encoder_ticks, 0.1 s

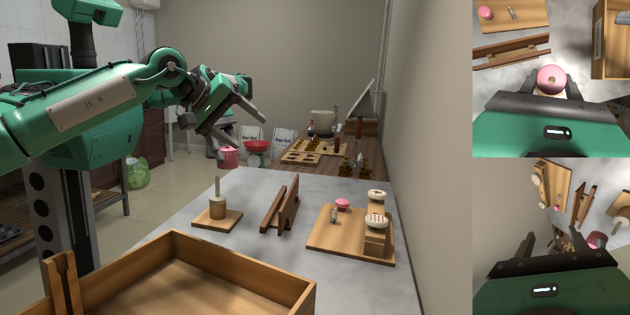R joints 76 61 -56 112 84 -59 -54, 643 -232 1082, 60 54 -59, -70 0 -71, 70. L joints 94 10 -84 103 66 -84 -112, 564 -117 995, 47 -23 -85, -43 -90 0, 54. Torso joints 547. Base. Camera 814 -876 1206, -28 92 -26, 96 29 0
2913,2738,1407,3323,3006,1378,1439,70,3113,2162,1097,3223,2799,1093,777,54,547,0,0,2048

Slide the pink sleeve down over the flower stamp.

2913,2737,1406,3323,3005,1378,1439,70,3113,2163,1098,3267,2800,1073,817,48,547,0,0,2048
